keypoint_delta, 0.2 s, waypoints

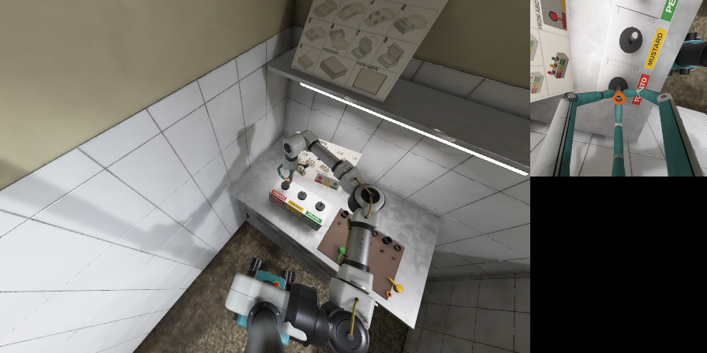R 125 876 534, 0 100 0, -78 0 -62, 19, tips 0 -14 199, 13 8 199, -16 9 199. Base. Camera 1094, 0 85 53, 100 0 0

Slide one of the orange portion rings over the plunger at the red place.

R500510500489500493512500511t500507498i490495497m511494496
